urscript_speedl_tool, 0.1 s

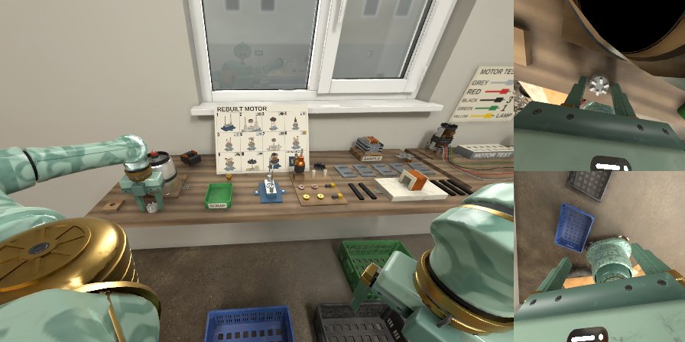R 199 331 94, 1 100 1, 64 0 -76, 110. L -358 435 472, -2 100 -1, 99 2 16, 46. Base. Head 50 32. Camera 454, 0 53 85, 100 0 0

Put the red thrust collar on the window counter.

speedl(in_tool([0.000, 0.000, 0.000, 0.00, 0.00, 0.00]), a=5) # right
rq_move(0) # right
speedl(in_tool([0.007, -0.004, -0.181, 0.00, 0.00, 0.00]), a=5) # left
rq_move(149) # left
set_base([0.000, 0.000, 0.00])
set_head([0.00, 0.00])
